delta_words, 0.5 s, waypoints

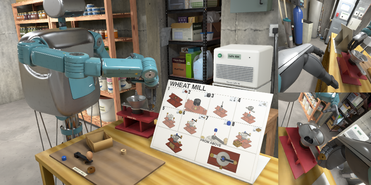R 30 408 1134, -2 100 2, 23 -1 97, 19, tips 15 28 124, 25 62 126, 6 62 125. L 4 384 1432, -32 57 -76, -94 -9 32, 96, tips 15 12 123, 21 -106 124, 4 -106 125. Base. Camera 550, -2 29 96, 100 7 0

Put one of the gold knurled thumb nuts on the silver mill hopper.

R down 7 cw 8 tipleft 1 close 15t502516495i498492497m500491496 L right 0
